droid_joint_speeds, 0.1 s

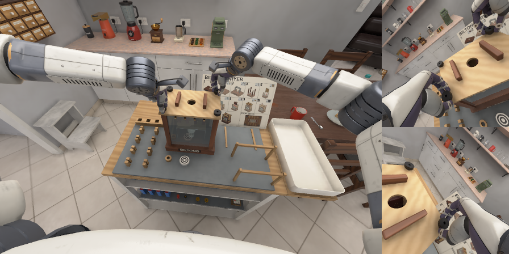R joints 91 26 -88 80 72 -60 30, 675 -52 311, 0 0 -100, 89 47 0, 19, tips 14 29 124, 24 63 125, 6 63 125, -10 40 59, -21 39 54. L joints 117 43 -118 119 64 -69 89, 538 164 311, -1 1 -100, -99 -13 0, 19, tips 16 -30 124, 24 -64 125, 6 -64 125, -10 -40 59, -21 -40 54. Torso joints 866. Base. Head 6 50. Camera 127 8 694, 64 7 -76, 11 -99 0

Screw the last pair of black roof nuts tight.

[0.12, -0.28, -0.16, 0.02, -0.56, -0.79, 1.77, 0.95, 0.000, -0.016, 0.006, 0.003, 0.013, 0.009, -0.004, 0.010, 0.008, 0.000, 0.001, -0.013, 0.000, 0.000, 0.000, 0.17, 0.28, -0.24, -0.17, 0.59, 1.09, -1.90, 0.96, 0.000, 0.000, 0.000, 0.005, -0.016, 0.003, 0.003, -0.017, 0.006, 0.000, 0.000, 0.000, -0.004, -0.009, -0.013, -0.005, 0.000, 0.000, 0.00, 0.00, 0.00]
